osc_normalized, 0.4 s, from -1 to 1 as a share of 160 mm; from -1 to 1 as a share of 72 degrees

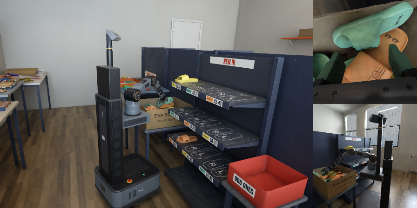R 699 327 742, 60 61 -52, 79 -53 31, 83. Base. Camera -850 -1455 1375, 61 75 -27, 78 -62 3

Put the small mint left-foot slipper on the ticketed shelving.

[0.004, 0.000, -0.012, 0.000, 0.000, 0.000, -0.77, 0.000, 0.000, 0.000]
